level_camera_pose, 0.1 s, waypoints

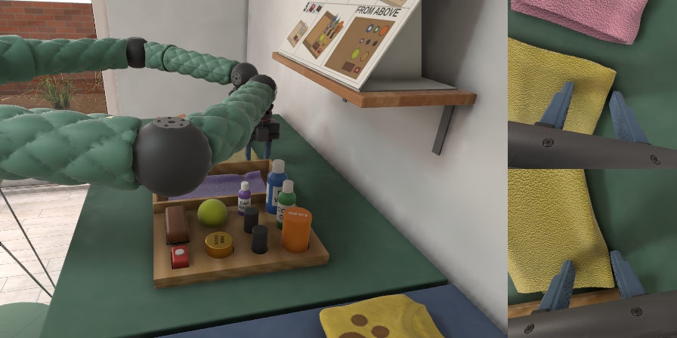R 28 437 954, -1 100 0, 97 1 26, 45. L -19 436 1124, 0 100 0, 97 0 26, 46. Base. Camera 460, 2 44 90, 100 -4 0
R507609488499600500597501526045 L495609531500600500597500526046 B500500500

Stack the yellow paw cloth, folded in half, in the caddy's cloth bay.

R507610488 L495610531500600499597500526046
